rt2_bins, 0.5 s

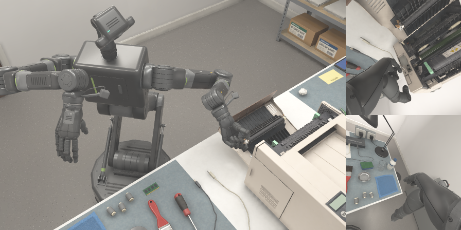R 474 27 387, 0 0 -100, 100 0 0, 96, tips 15 -12 123, 21 106 124, 4 106 125, -13 107 122, -28 104 102. L 269 603 248, 68 73 7, -5 -5 100, 26, tips 16 -19 107, 16 -75 108, 6 -44 74, -10 -40 66, -21 -39 59. Camera 1076 441 1264, -66 -11 -74, -16 99 0

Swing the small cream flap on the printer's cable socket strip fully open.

0 128 128 128 128 128 128 0 128 128 128 128 128 128 128 128 128 128 128 128 128 128 128 148 146 129 128 128 124 187 128 128 128 128 128 128 128 128 128 128 128 128 128 128 128
